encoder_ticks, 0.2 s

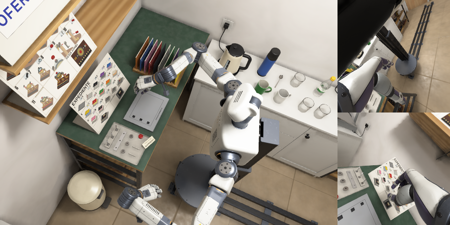R joints 74 52 -60 120 51 -75 43, 569 -163 318, 26 0 -97, 91 33 24, 7, tips 15 31 125, 15 62 125, 6 44 75, -10 40 66, -21 39 60. L joints 68 71 -66 97 117 -111 -113, 398 379 211, 0 0 -100, 82 57 0, 96, tips 15 12 123, 21 -106 124, 4 -106 125, -13 -107 122, -28 -104 102. Torso joints 777. Camera 398 645 1703, -1 -46 -89, -98 -17 10
2889,2635,1364,3417,2629,1190,2537,7,15,31,125,15,62,125,6,44,75,-10,40,66,-21,39,60,2822,2852,1298,3151,3377,780,761,96,15,12,123,21,-106,124,4,-106,125,-13,-107,122,-28,-104,102,777

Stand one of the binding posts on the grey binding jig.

2916,2620,1345,3424,2690,1117,2600,7,15,31,125,15,62,125,6,44,75,-11,40,66,-21,38,59,2822,2852,1299,3151,3378,780,761,96,15,12,123,21,-106,124,4,-106,125,-13,-107,122,-28,-104,102,777
